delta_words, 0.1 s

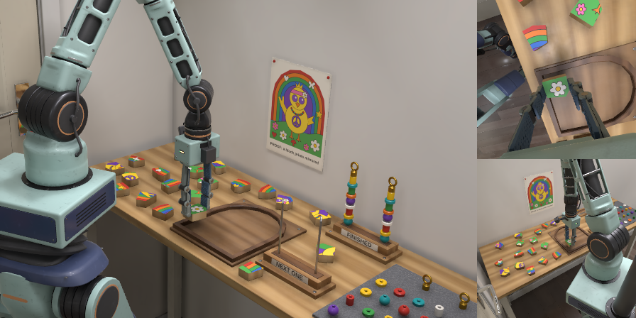R -72 775 1513, 0 100 0, 72 0 69, 49. Base. Camera 848, 2 39 92, 100 -4 0

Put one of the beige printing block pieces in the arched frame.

R left 1 down 6 cw 1 close 5 B500500500
